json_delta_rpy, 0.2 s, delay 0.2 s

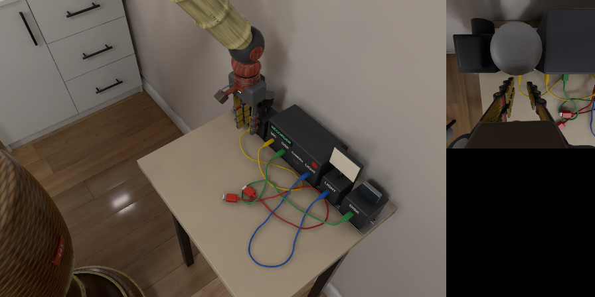R 639 370 72, 6 5 -100, 58 -81 0, 30. Camera 541 -319 828, 2 63 -78, 100 -5 -1

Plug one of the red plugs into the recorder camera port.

{"arm": {"position": {"x": 1.0, "y": -31.8, "z": -0.7}, "rotation": {"roll": -0.4, "pitch": 0.5, "yaw": 15.4}}}
